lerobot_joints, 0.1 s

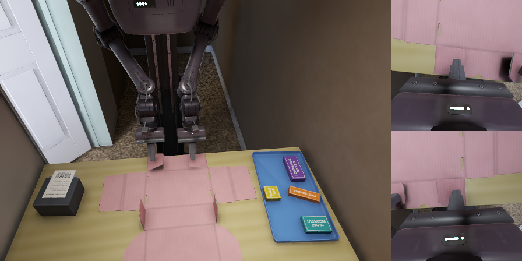R joints -34 -2 -30 94 32 -34 -5, 275 -68 36, 42 0 -91, 1 -100 0, 0. L joints -37 -6 -20 94 25 -31 -8, 277 96 26, 44 1 -90, 2 -100 0, 0. Torso joints 938. Base. Camera 954 27 824, -72 9 -69, 11 99 1
{"right_j1.pos": -34.3, "right_j2.pos": -1.8, "right_j3.pos": -29.6, "right_j4.pos": 93.8, "right_j5.pos": 32.0, "right_j6.pos": -33.9, "right_j7.pos": -5.0, "right_grip.pos": 0, "left_j1.pos": -37.2, "left_j2.pos": -5.7, "left_j3.pos": -20.4, "left_j4.pos": 94.1, "left_j5.pos": 24.5, "left_j6.pos": -30.5, "left_j7.pos": -7.6, "left_grip.pos": 0, "t1.pos": 937.6, "forward.pos": 0.0, "left.pos": 0.0, "turn_left.pos": 0.0}

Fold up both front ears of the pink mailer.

{"right_j1.pos": -33.0, "right_j2.pos": -2.5, "right_j3.pos": -29.0, "right_j4.pos": 90.5, "right_j5.pos": 30.7, "right_j6.pos": -32.4, "right_j7.pos": -3.7, "right_grip.pos": 0, "left_j1.pos": -36.9, "left_j2.pos": -5.7, "left_j3.pos": -20.2, "left_j4.pos": 93.2, "left_j5.pos": 24.3, "left_j6.pos": -30.6, "left_j7.pos": -7.4, "left_grip.pos": 0, "t1.pos": 937.2, "forward.pos": 0.0, "left.pos": 0.0, "turn_left.pos": 0.0}
